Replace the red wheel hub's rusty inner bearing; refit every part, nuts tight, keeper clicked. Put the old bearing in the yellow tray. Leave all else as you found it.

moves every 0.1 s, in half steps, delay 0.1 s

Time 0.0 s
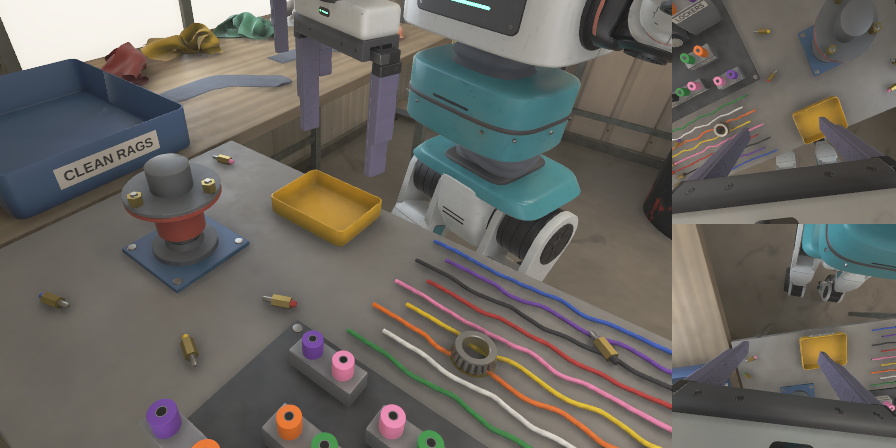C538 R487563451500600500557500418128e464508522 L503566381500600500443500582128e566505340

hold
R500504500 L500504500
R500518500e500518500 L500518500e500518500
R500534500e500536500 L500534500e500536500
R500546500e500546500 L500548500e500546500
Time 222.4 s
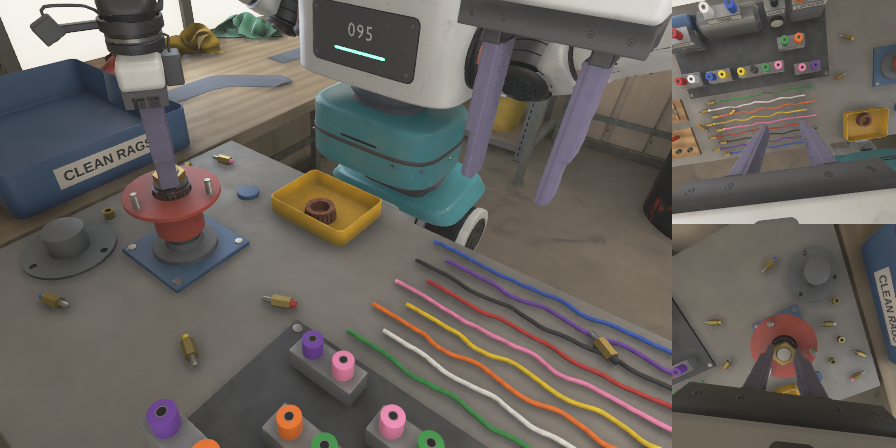C538 R444583389500600500488500599037e424509461 L540552340500600500423500563056e606517356

R499502498500608500500e522472501
R499502498500606500500
R499500498501590502500
R499500498501570502512
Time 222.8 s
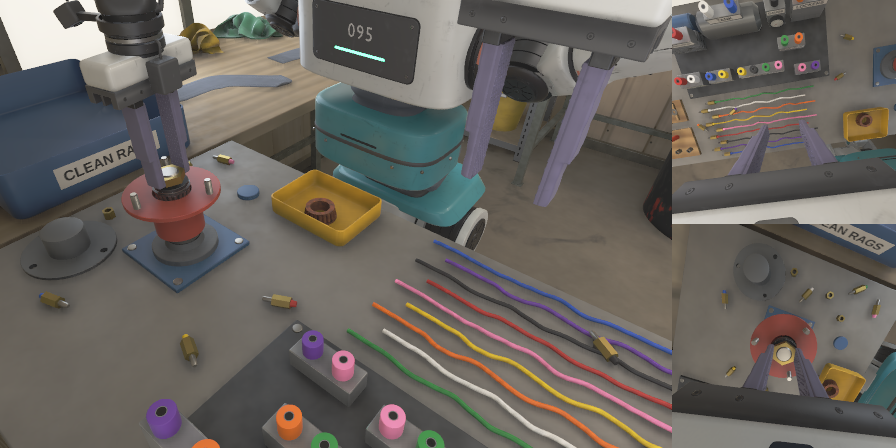C538 R444583389500600500561500579037e428504461 L540552340500600500423500563056e606517356

R499500498500540500500
R499500498500514500500
hold
hold
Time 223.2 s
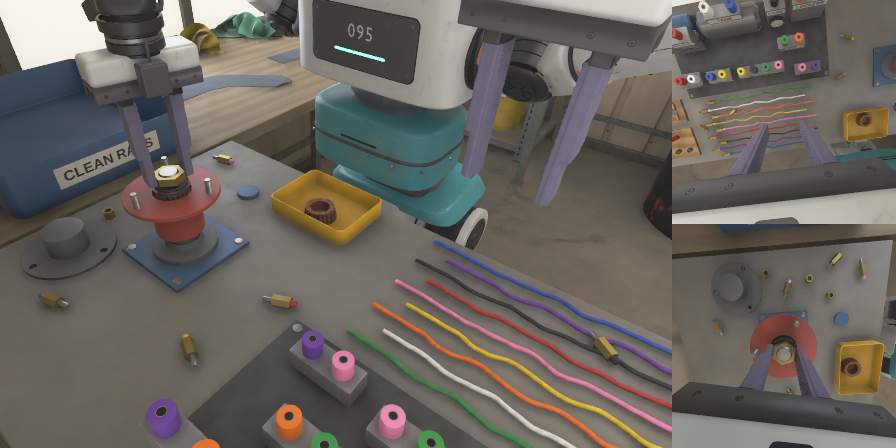C538 R444583389500600500578500562049e429502461 L540552339500600500423500563056e606517356

hold
R500500500501494502500
R500500500501466502500
R500500500500432500500
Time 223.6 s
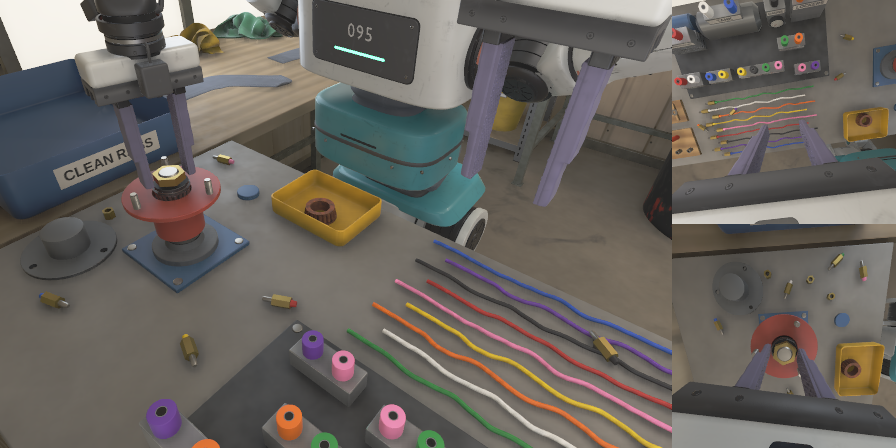C538 R444583389499600500571500570049e429503461 L540552339500600500423500563056e606517356

R500500500500408500500
R500500500500396500500
R500500500500390500500
R500502500502388499500
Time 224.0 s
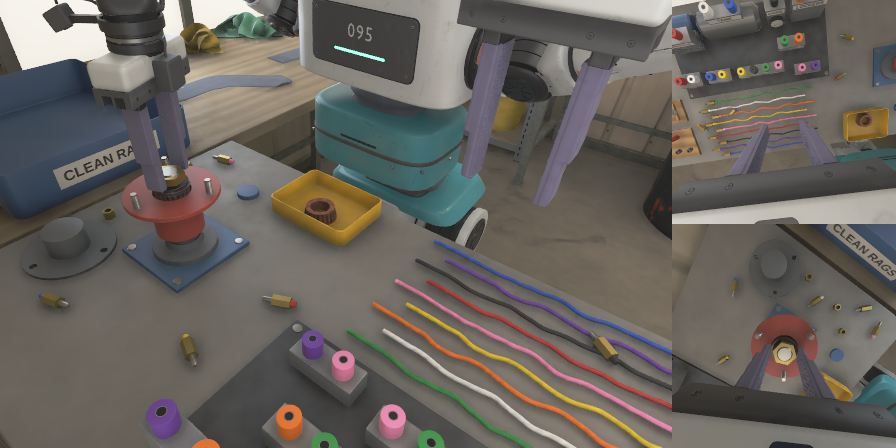C538 R444583389499600500493500600049e425508461 L540552339500600500423500563056e606517356

R500500500502390499500e486522497
R500500500500390500500
R500500500500388500500
R500502500500388500500
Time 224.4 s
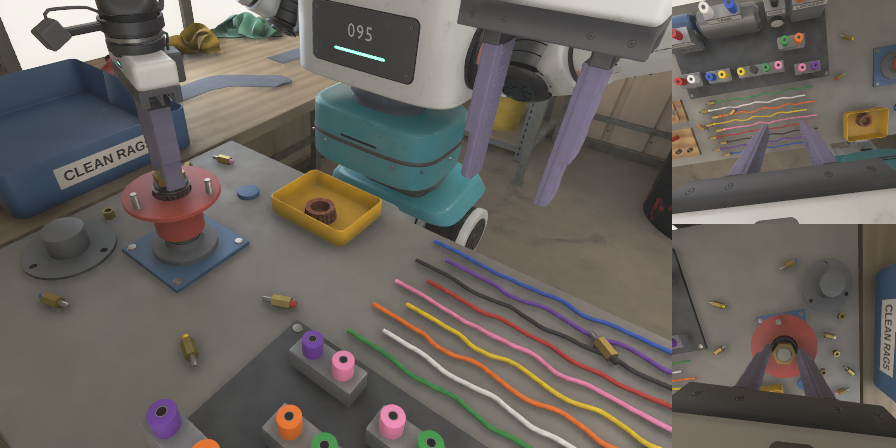C538 R444583389499600500428500570049e421514460 L540552340500600500423500563056e606517356

R500500500500390500500e490518498
R500500500500390500500
R500500500500390500500
R500500500502390499500
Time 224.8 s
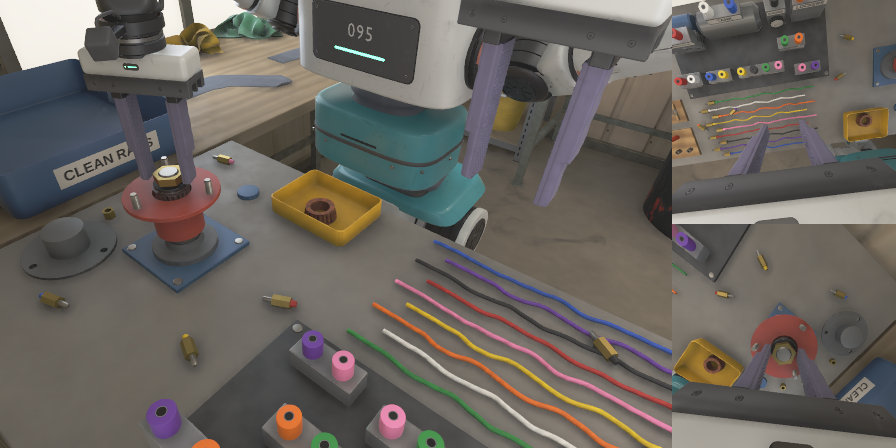C538 R444583389500600499400500494049e419518460 L540552340500600500423500563056e606517356

R500500500503388501500e496514495
R500500500500388500500
R500500500500390500500
R500500500500390500500
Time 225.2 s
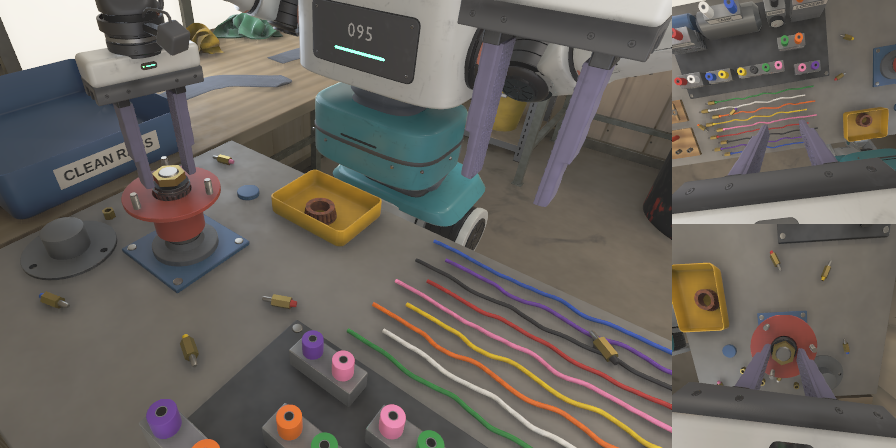C538 R444583389499600500446499416049e418522459 L540552340500600500423500563056e606517356

R500502500500388500500
R500500500502388499500e497514497
R500500500503390501500
R502500499501390502500
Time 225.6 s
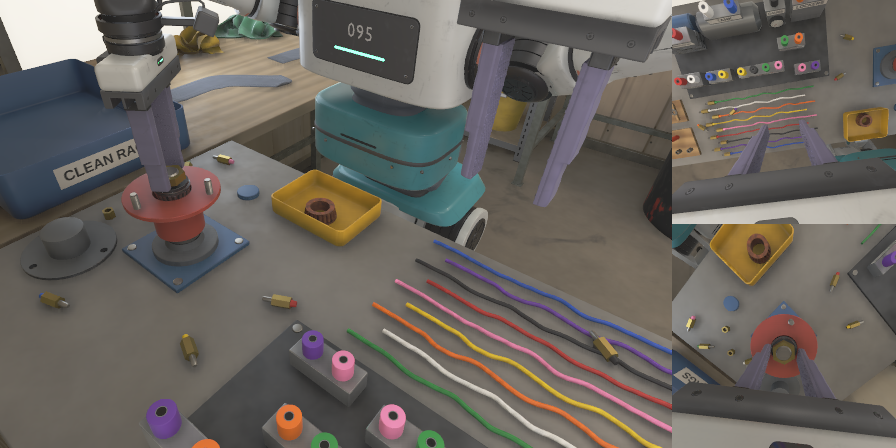C538 R444583389499600500527500404049e417525458 L540552339500600500423500563056e606517356

R500502500500388500500
R498500501500390500500e497510499
R500500500500402500500
R500498500500416500500
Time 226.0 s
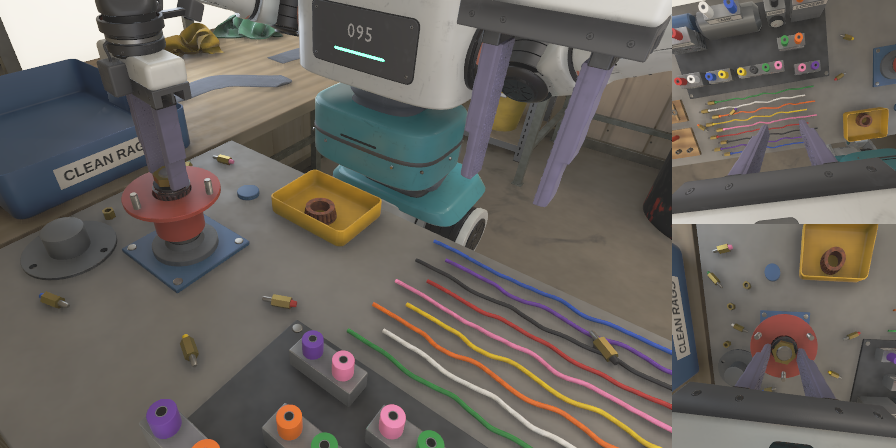C538 R444583389500600499582500443049e416528458 L540552340500600500423500563056e606517356

R500500500503450501500
hold
R502500499500498500500
R500500500500500500460
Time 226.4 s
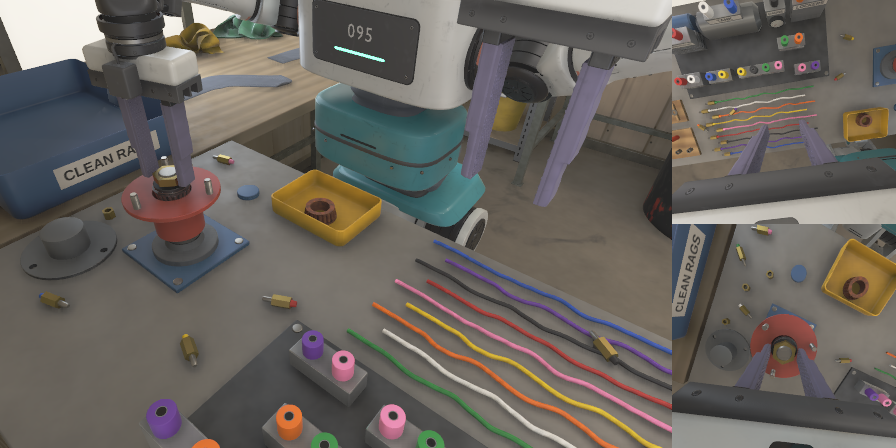C538 R444583389499600500593501463049e416529457 L540552339500600500423500563056e606517356

R500500500500500500460
R500500500500500500460
hold
R500500500500500500460
R500500500500500500490
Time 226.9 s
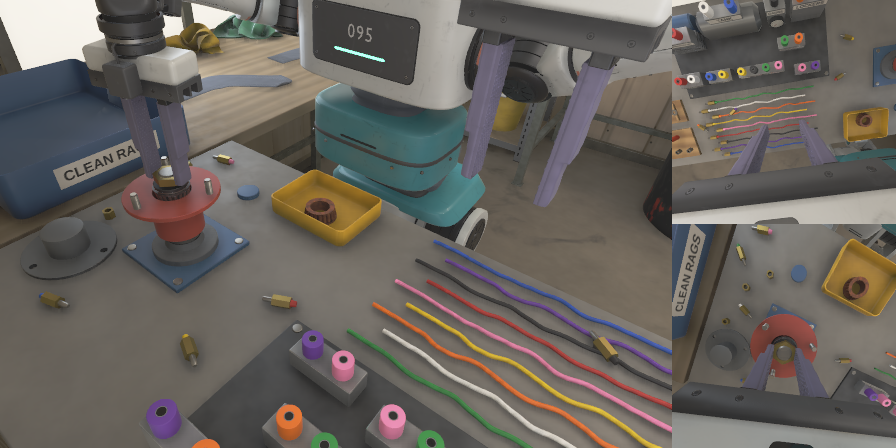C538 R444583389499600500593501463037e416529457 L540552339500600500423500563056e606517356

R500500500500500500490
R500500500500500500490
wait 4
R500500500500536500500
R500500500498574501500
R500500500497596499500
R500500500497604499500e501482508
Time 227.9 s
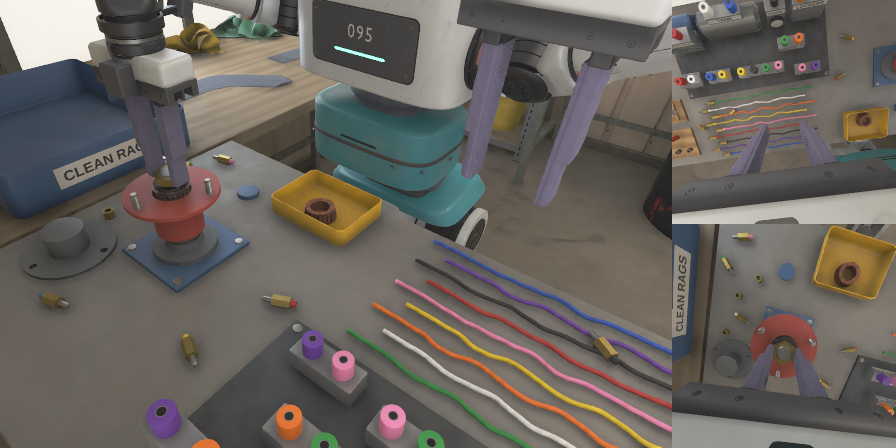C538 R444583389499600500574501433037e416528457 L540552339500600500423500563056e606517356

R500500500498610501500
R500500500498612501500
R502500499498610501500
R502500499498610501500
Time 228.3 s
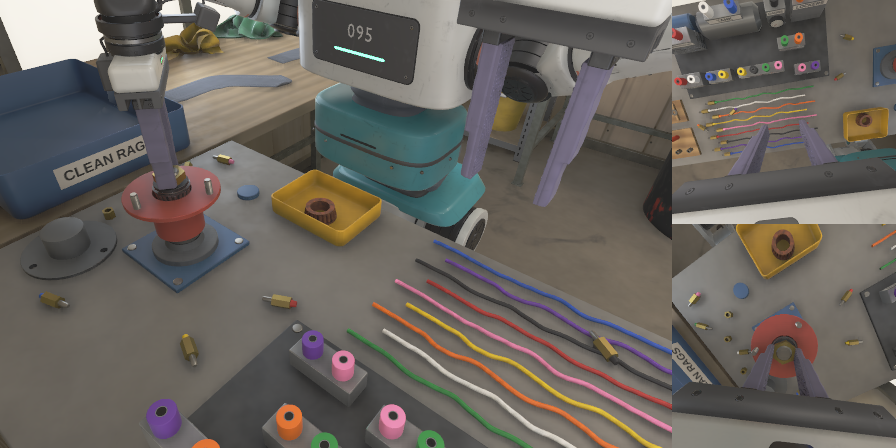C538 R444583389500600501491501400037e417525458 L540552340500600500423500563056e606517356

R502500499498612501500e503480507
R501500497498612501500
R501500497499610503500
R501500497499610503500
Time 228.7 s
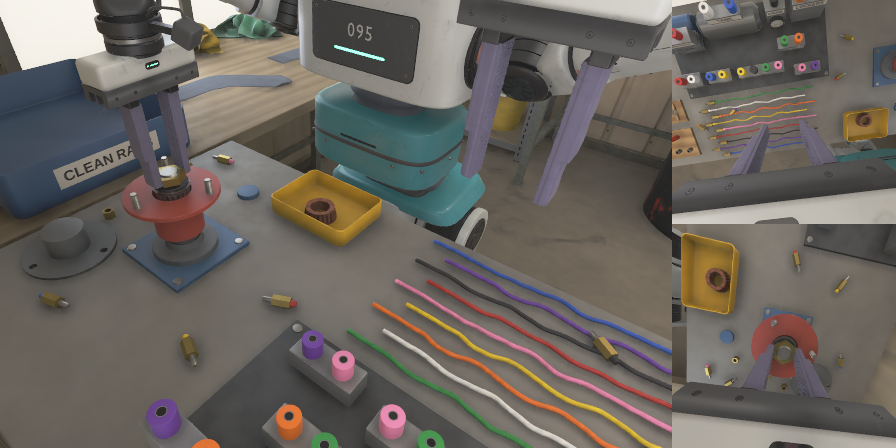C538 R444583389500600501426501432037e418521459 L540552340500600500423500563056e606517356

R501500497499612503500e509478505
R500500496499612503500
R498500496499612503500
R498500496499612503500
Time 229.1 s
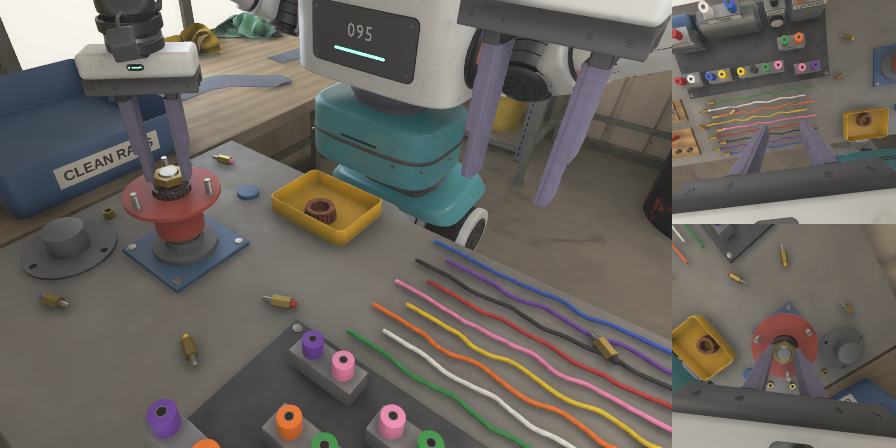C538 R444583389501600500402501520037e419517460 L540552340500600500423500563056e606517356

R498500496499610503500e514474503
R498500496499610503500
R498500496499612503500
R497500497501612502500
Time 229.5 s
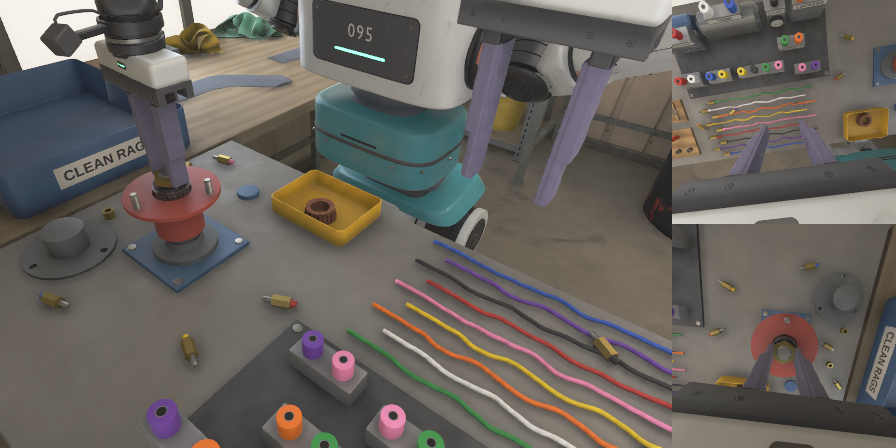C538 R444583389501600499440501580037e422512461 L540552340500600500423500563056e606517356

R497500497501612502500
R497502497501612502500e522470499
R497502499501610502500
R497502499501608502500
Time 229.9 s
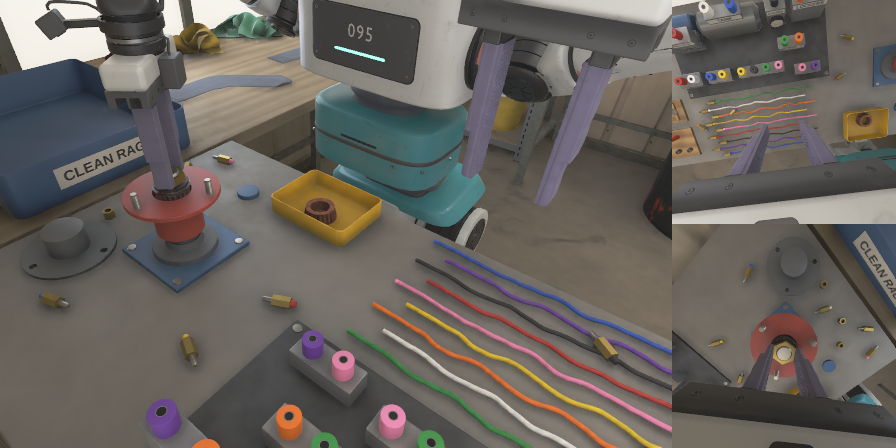C538 R444583389500600499520501598037e426507462 L540552340500600500423500563056e606517356

R496502500503600501500
R496502500503586501512
R496500502503552501500
hold
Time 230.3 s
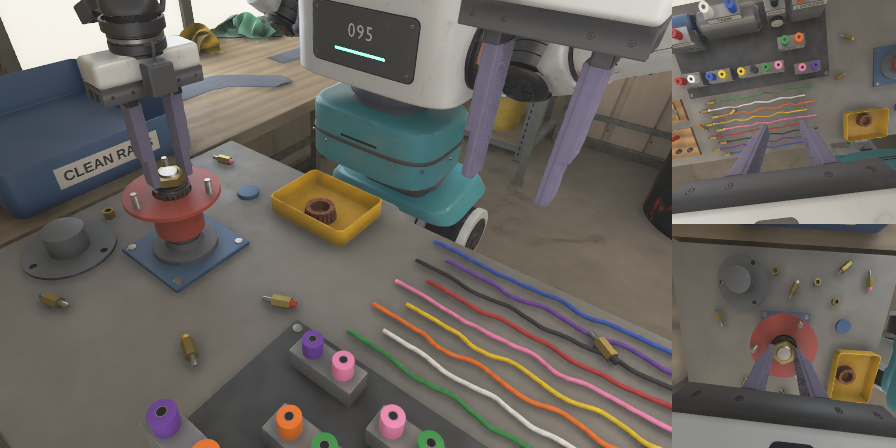C538 R444583389500600499577501564037e429503462 L540552340500600500423500563056e606517356

R498500501
hold
hold
R500500500500494500500
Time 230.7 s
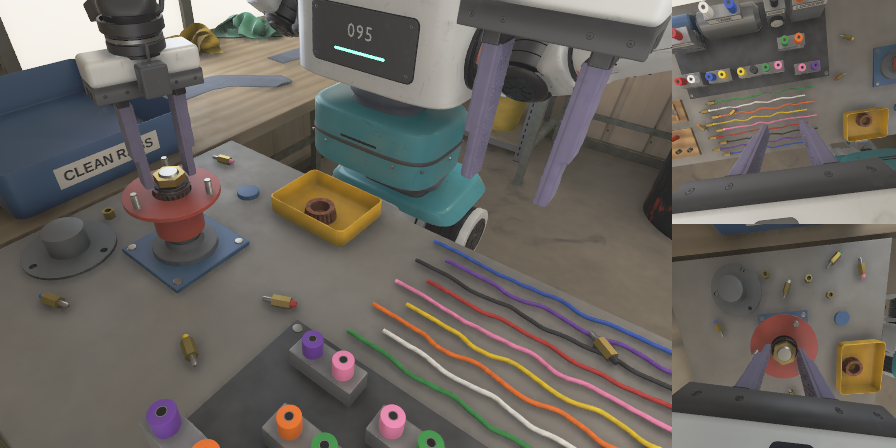C538 R444583389499600500579500561049e429503461 L540552339500600500423500563056e606517356

R500500500500464500500
R500502500500430500500
R500502500500408500500
R500500500500396500500
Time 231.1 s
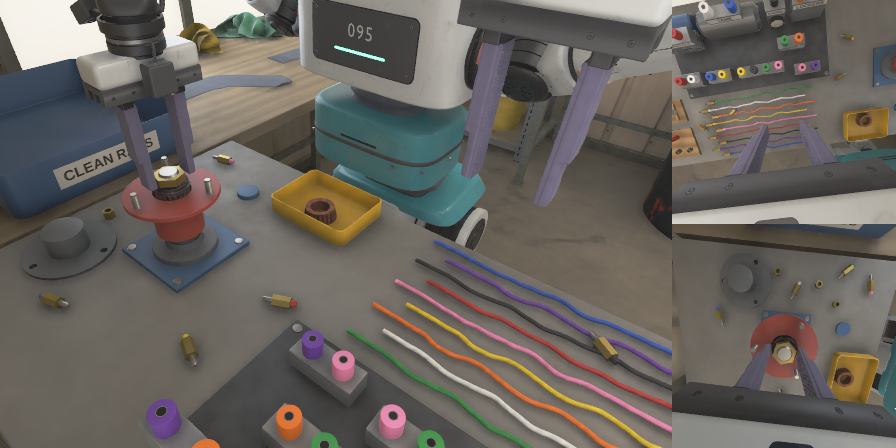C538 R444583389499600500553500585049e426506461 L540552339500600500423500563056e606517356

R500500500500390500500
R500500500500390500500e487520499
R500500500500390500500
R500500500500388500500
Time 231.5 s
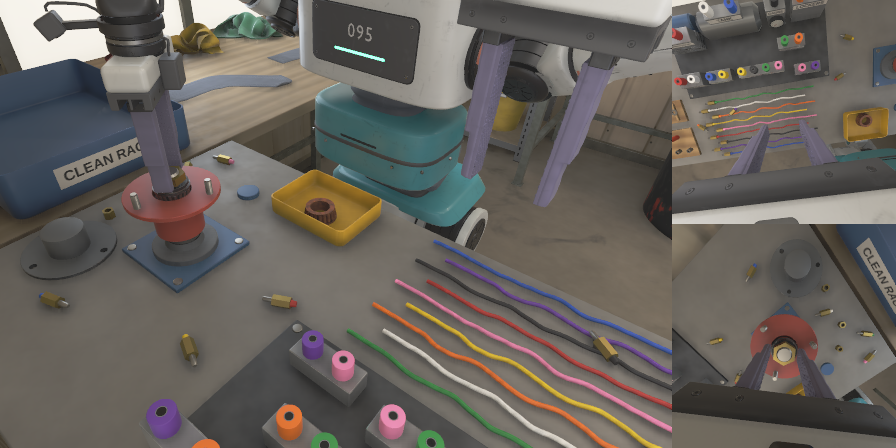C538 R444583389500600500474500597049e423511461 L540552339500600500423500563056e606517356

R498500501501388502500
R500500500501390502500
R500500500502390499500e491518495
R500500500502388499500
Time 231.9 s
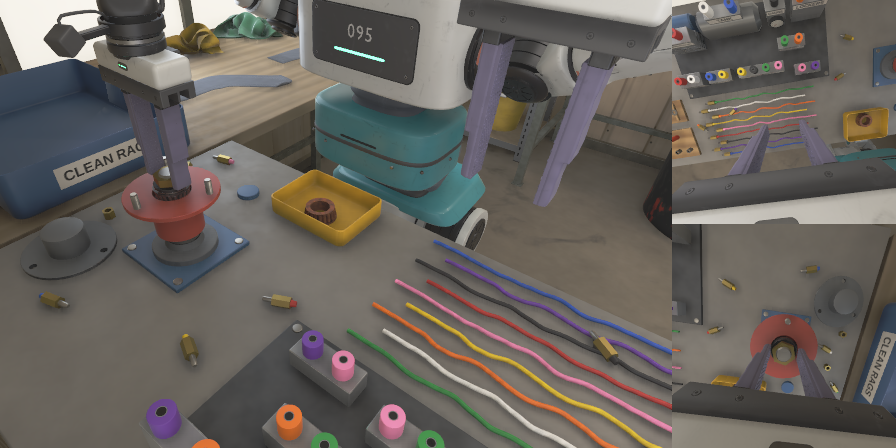C538 R444583389499600500411499545049e420516460 L540552339500600500423500563056e606517356

R500500500500388500500
R500500500500390500500
R500500500500390500500
R500500500500390500500e496514495
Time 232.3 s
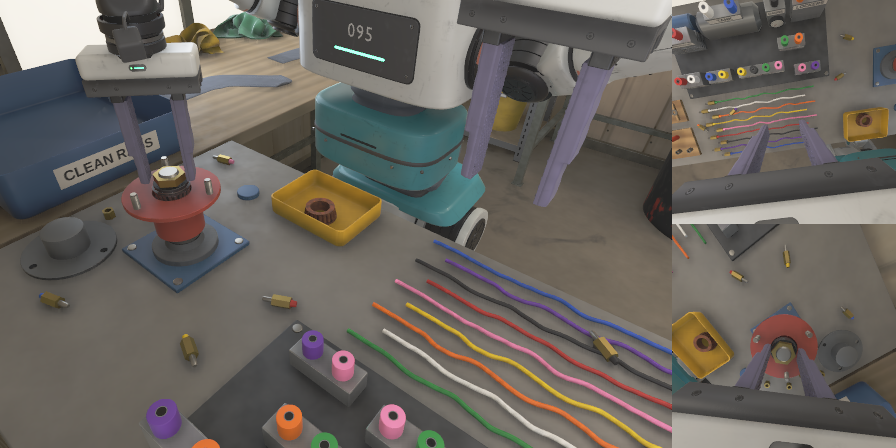C538 R444583389499600500411499454049e418521459 L540552339500600500423500563056e606517356

R500500500500388500500
R500502500502388499500
R500502500503390501500
R502500499500390500500e498510496
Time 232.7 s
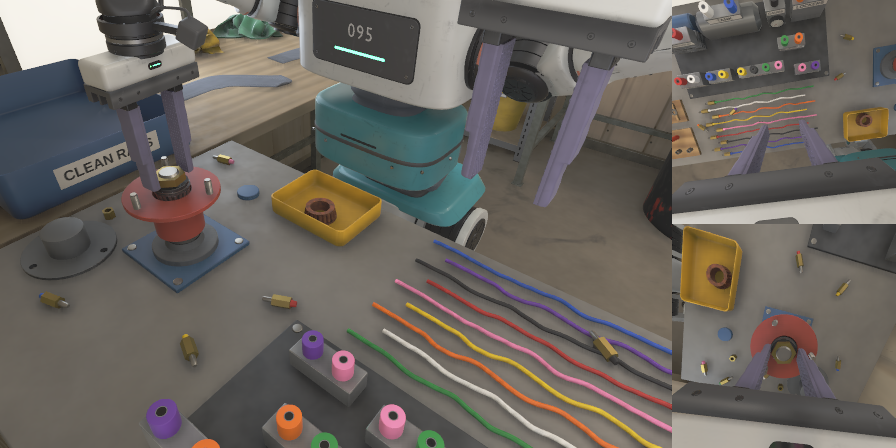C538 R444583389500600500465500406049e417525458 L540552340500600500423500563056e606517356

R500498500500388500500
R500500500500388500500
R500502500500390500500
R500500500501392502500
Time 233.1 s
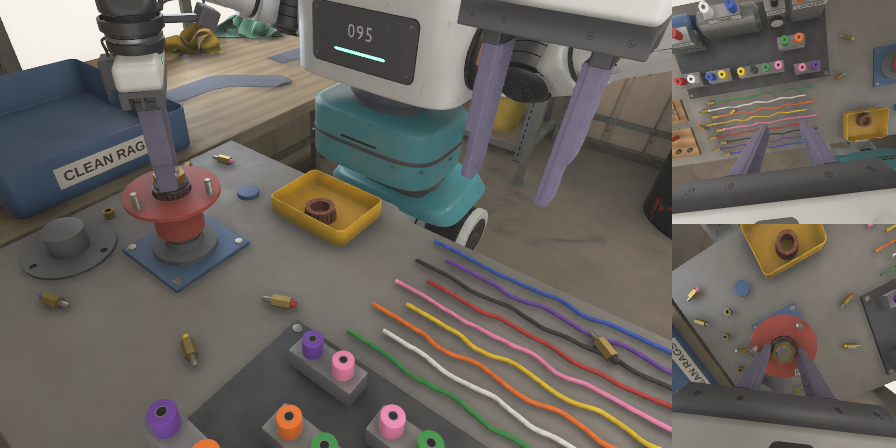C538 R444583389500600499555500416049e416528458 L540552339500600500423500563056e606517356

R500500500501400502500
R500500500502416499500
R500500500502450499500e500500500
hold
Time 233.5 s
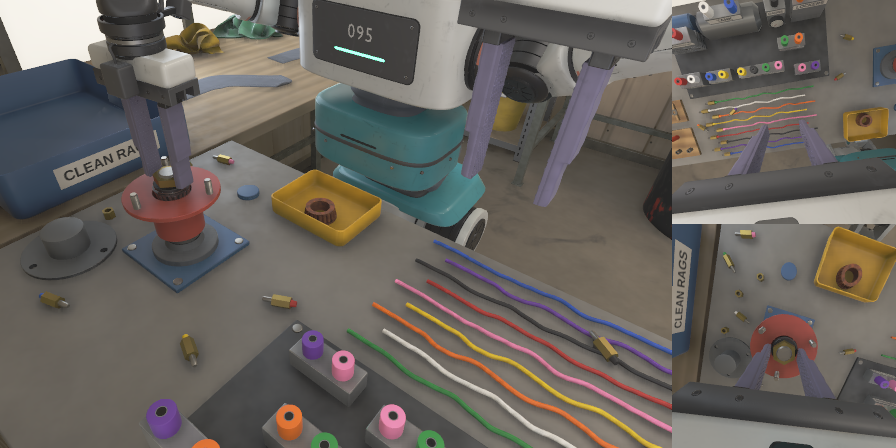C538 R444583389500600500591500460049e416530457 L540552339500600500423500563056e606517356

hold
R500500500500500500460
R500500500500500500460
R500500500500500500460
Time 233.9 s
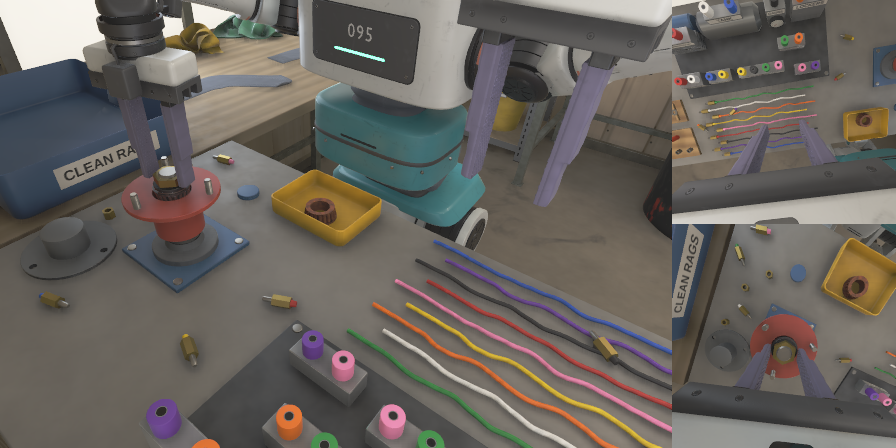C538 R444583389500600500593500463049e416529457 L540552339500600500423500563056e606517356

R500500500500500500460
R500500500500500500490
R500500500500500500490
R500500500500500500490
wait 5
R500500500500536500500
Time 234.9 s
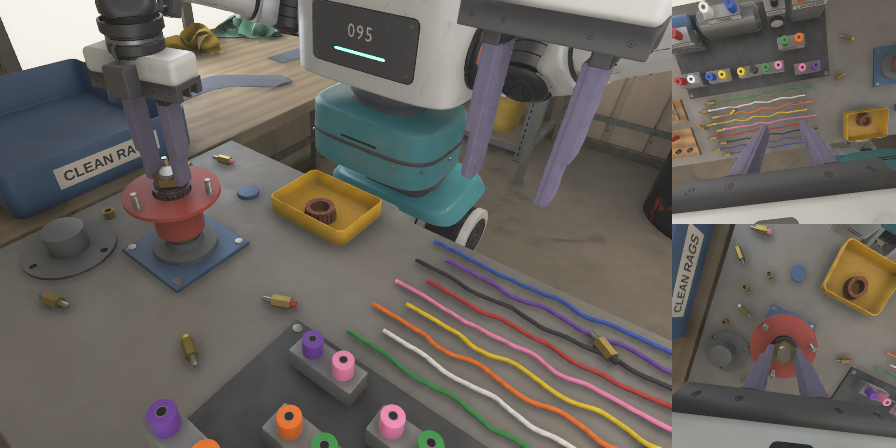C538 R444583389500600500593500463037e416529457 L540552339500600500423500563056e606517356

R500500500500574500500
R500500500498594501500
R500500500498604501500
R500500500500610500500e504482505
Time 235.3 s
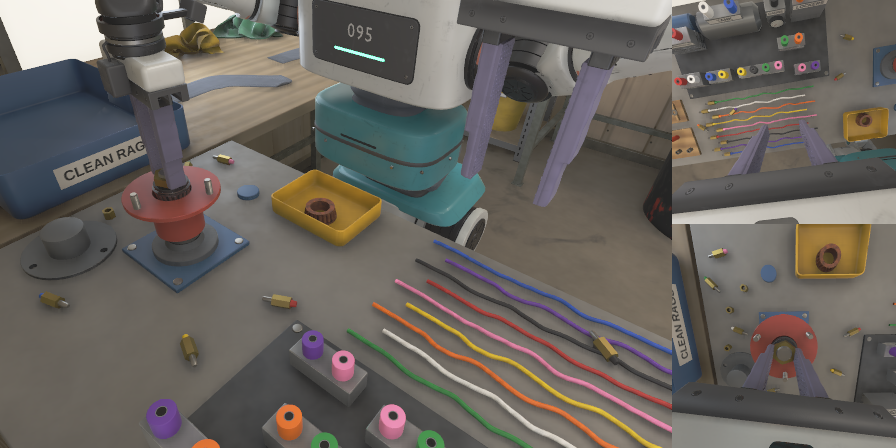C538 R444583389500600500541500409037e416528458 L540552339500600500423500563056e606517356

R500500500498612501500
R500500500498612501500
R500500500500610500500
R501500497498610501500
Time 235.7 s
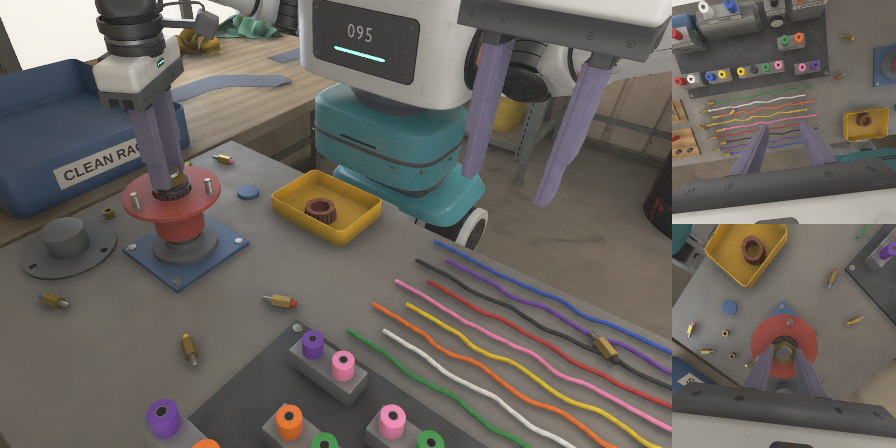C538 R444583389500600500470500405037e417524459 L540552340500600500423500563056e606517356

R501500497498612501500e506478504
R501500497498612501500
R499500498498612501500
R499500498498612501500
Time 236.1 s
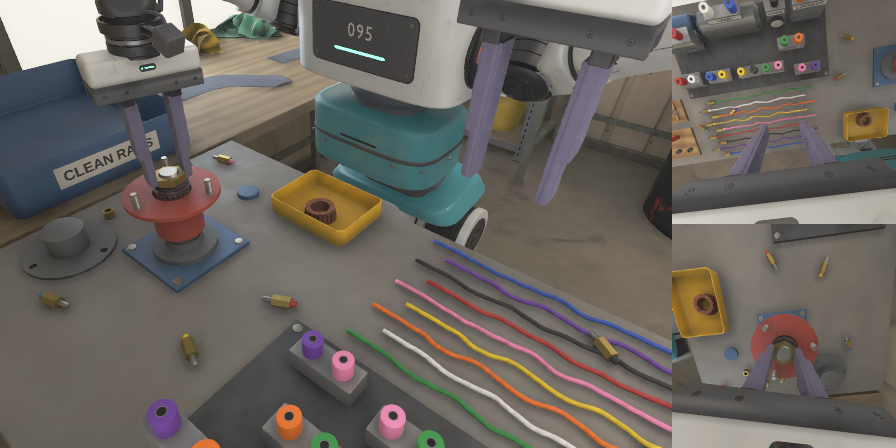C538 R444583389500600500409500459037e418520460 L540552340500600500423500563056e606517356

R499500498498610501500
R498500496498610501500e511476504
R498500496499612503500
R498500496499612503500
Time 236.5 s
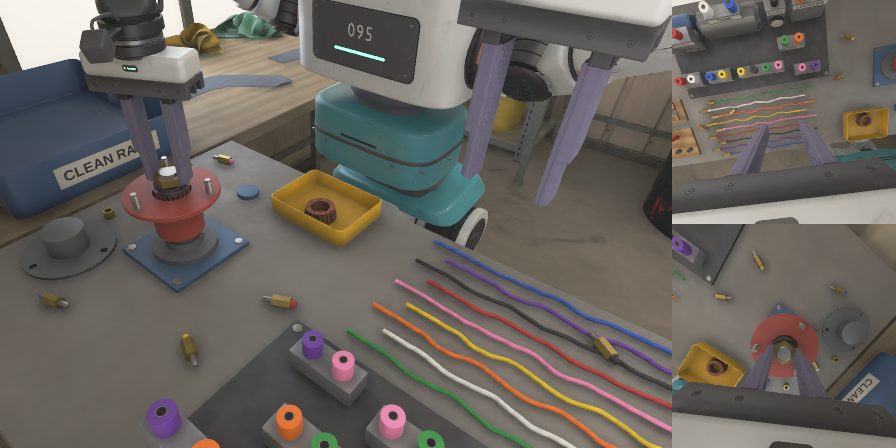C538 R444583389500600500408500540037e420516460 L540552340500600500423500563056e606517356

R498500496499612503500
R498500496499612503500
R497500497499610503500e517472504
R497500499499610503500
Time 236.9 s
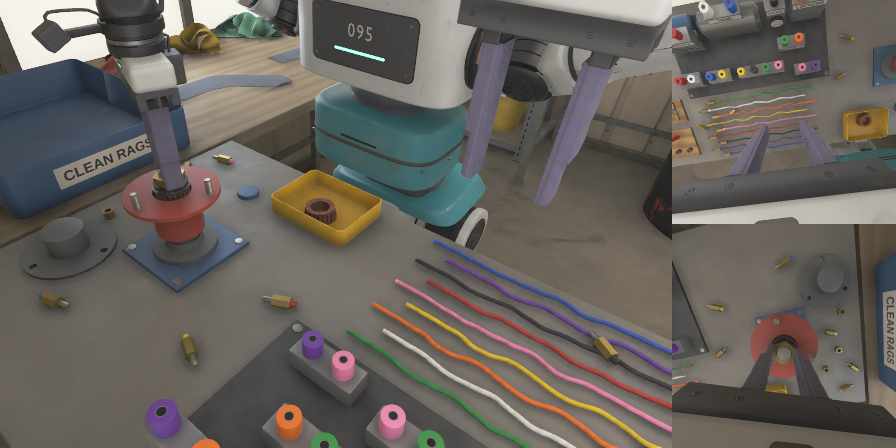C538 R444583389500600500468500595037e423511461 L540552340500600500423500563056e606517356

R497500499499612503500
R497500499501612502500
R497500499501610502500
R497500499501600502500
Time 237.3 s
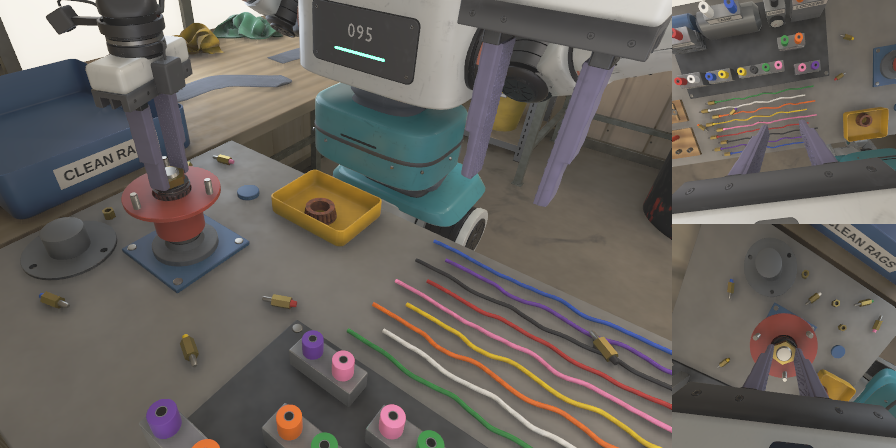C538 R444583389500600500549500587037e426507461 L540552340500600500423500563056e606517356

R497500499501584502512
R497500499501550502500
hold
hold
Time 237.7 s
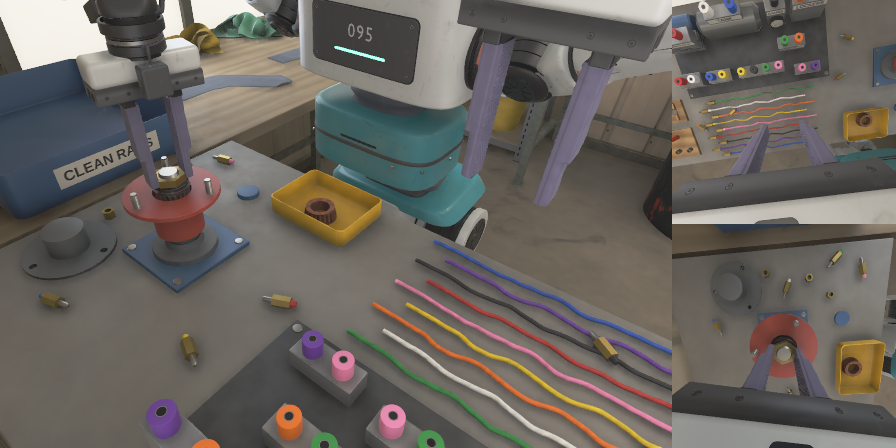C538 R444583389500600500579500561049e428504461 L540552340500600500423500563056e606517356

hold
hold
R501502502500494500500
R501502502500466500500e496502502
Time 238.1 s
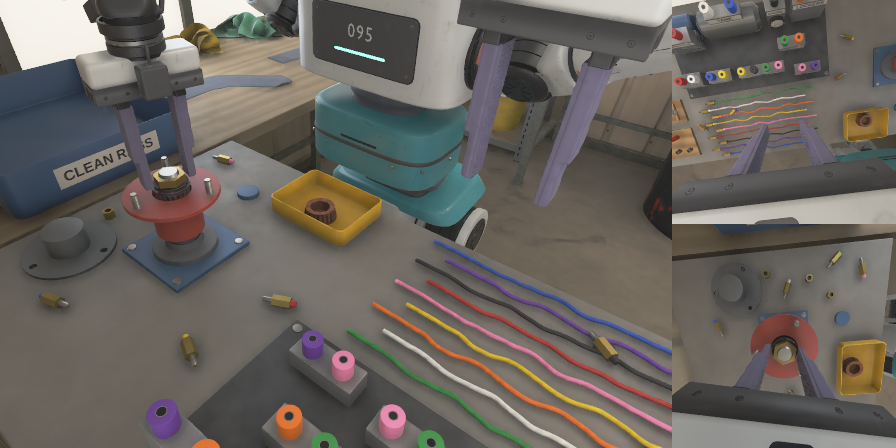C538 R444584389500600500576501565049e428504461 L540552339500600500423500563056e606517356

R500500500500432500500
R500500500500408500500
R500500500500394500500
R500500500500390500500
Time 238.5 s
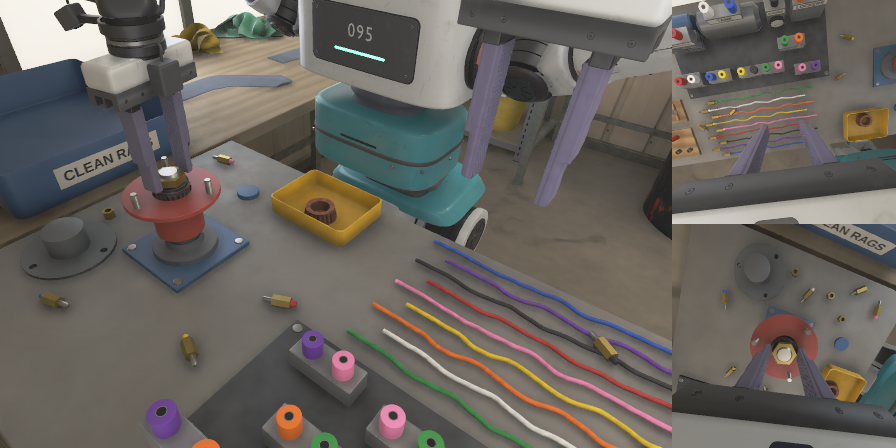C538 R444584389500600500525501597049e425508461 L540552339500600500423500563056e606517356

R500500500501390502500
R500500500501388502500
R500500500502388499500e489520496
R498500501502390499500
